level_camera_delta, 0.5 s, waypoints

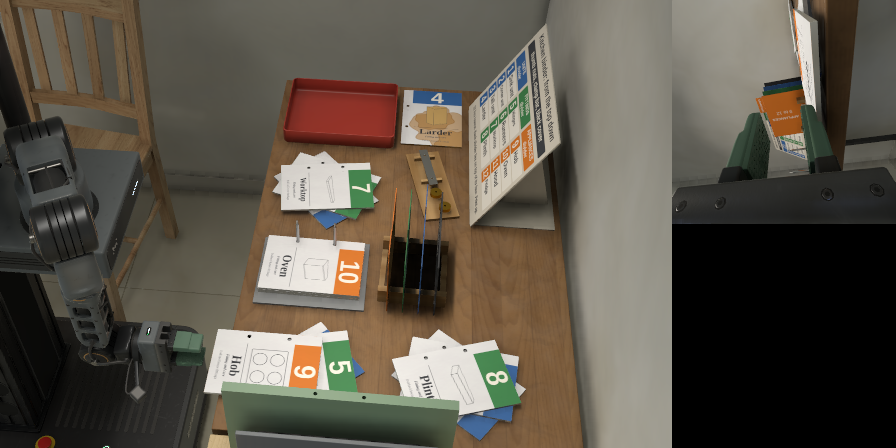R -264 1418 1014, 100 0 -9, 0 100 0, 32. Base. Camera 1464, 0 73 69, 100 0 0

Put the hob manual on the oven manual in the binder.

R523531497 B500500500
